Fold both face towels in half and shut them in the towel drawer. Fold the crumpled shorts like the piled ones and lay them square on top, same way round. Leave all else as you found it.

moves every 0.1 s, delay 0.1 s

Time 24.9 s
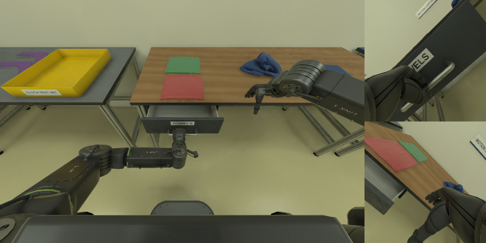C552 R575591343500600500500500600081t513490603i518589604m503590605r489590602l476588586e626552263 L502650340500587550499550413000t513463603i518452604m503453604r490449602l477448592e428605287 E500552

L500497490
L499497491
L499497490
L499497490
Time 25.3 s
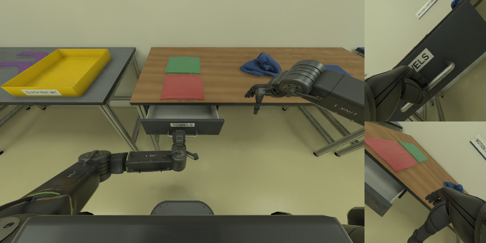C552 R575591343500600500500500600081t513490603i518589604m503590605r489590602l476588586e626552263 L502650338500587550499550413000t513463603i518452604m503453604r490449602l477448592e427609283 E500552

L499497490
L499497490
L499497491
L499497490
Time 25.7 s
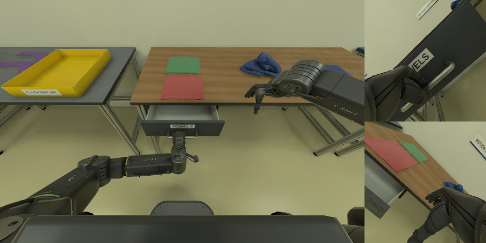C552 R575591343500600500500500600081t513490603i518589604m503590605r489590602l476588586e626552263 L502650335500587550499550413000t513463603i518452604m503453604r490449602l477448592e427612280 E500552

L499497491
L499497490
L499497490
L499497490
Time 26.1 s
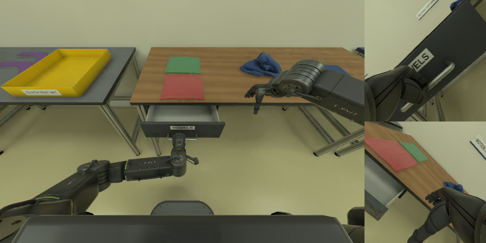C552 R575591343500600500500500600081t513490603i518589604m503590605r489590602l476588586e626552263 L502650333500587550499550413000t513463603i518452604m503453604r490449602l477448592e427614277 E500552

L499497491
L499497491
L499497490
L499497490
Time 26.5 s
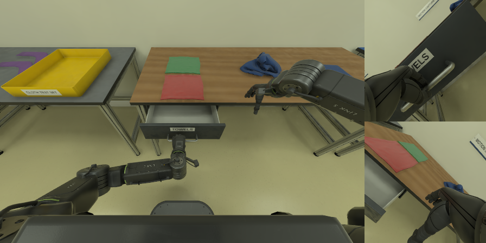C552 R575591343500600500500500600081t513490603i518589604m503590605r489590602l476588586e626552263 L502650330500587550499550413000t513463603i518452604m503453604r490449602l477448592e427616273 E500552

L499497490
L499497490
L499497491
L499497491
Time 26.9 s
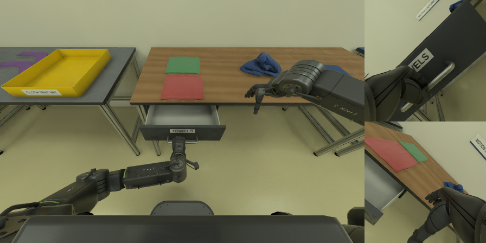C552 R575591343500600500500500600081t513490603i518589604m503590605r489590602l476588586e626552263 L502650328500587550499550413000t513463603i518452604m503453604r490449602l477448592e426618270 E500552

L499497491
L499497490
L499497490
L499497490
